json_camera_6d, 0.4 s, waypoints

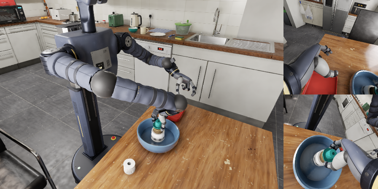R 89 157 873, 0 85 52, -48 -46 75, 44, tips 18 16 124, 24 77 125, 5 73 125, -10 40 60, -21 39 54. L 255 -6 988, -4 97 -23, -100 -3 5, 68, tips 15 -5 124, 24 -89 126, 6 -88 125, -10 -40 66, -21 -39 60. Base. Camera 689, 0 -85 -52
{"right": {"position": [0.089, 0.157, 0.873], "rotation": [-0.878, 0.252, -0.406, -0.478, -0.460, 0.748], "gripper": 0.044, "thumb": [0.018, 0.016, 0.124], "index": [0.024, 0.077, 0.125], "middle": [0.005, 0.073, 0.125], "ring": [-0.010, 0.040, 0.060], "little": [-0.021, 0.039, 0.054]}, "left": {"position": [0.255, -0.006, 0.988], "rotation": [-0.038, -0.233, -0.972, -0.998, -0.032, 0.047], "gripper": 0.068, "thumb": [0.015, -0.005, 0.124], "index": [0.024, -0.089, 0.126], "middle": [0.006, -0.088, 0.125], "ring": [-0.010, -0.040, 0.066], "little": [-0.021, -0.039, 0.060]}, "base": [0.000, 0.000, 0.000]}

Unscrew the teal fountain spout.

{"right": {"position": [0.087, 0.156, 0.871], "rotation": [-0.265, 0.502, -0.823, -0.964, -0.135, 0.228], "gripper": 0.029, "thumb": [0.015, 0.046, 0.116], "index": [0.022, 0.058, 0.121], "middle": [0.006, 0.060, 0.120], "ring": [-0.010, 0.041, 0.057], "little": [-0.021, 0.040, 0.051]}, "left": {"position": [0.255, -0.006, 0.987], "rotation": [-0.035, -0.239, -0.970, -0.999, -0.028, 0.043], "gripper": 0.068, "thumb": [0.015, -0.005, 0.125], "index": [0.024, -0.088, 0.126], "middle": [0.006, -0.088, 0.125], "ring": [-0.010, -0.040, 0.067], "little": [-0.021, -0.039, 0.060]}, "base": [0.000, 0.000, 0.000]}
